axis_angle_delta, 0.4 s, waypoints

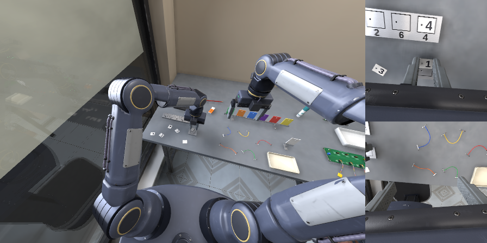R 428 -221 1021, 0 0 -100, 0 -100 0, 110. L 491 -17 827, 0 0 -100, -17 -98 0, 23. Camera 48 6 1428, 62 6 -78, 10 -100 0

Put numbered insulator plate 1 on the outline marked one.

right position: 0.0 0.0 0.0; rotation: -0.46 -0.68 0.56 0.1
left position: 0.9 -0.1 0.1; rotation: 0.56 0.46 -0.69 0.1; gripper: 3.3
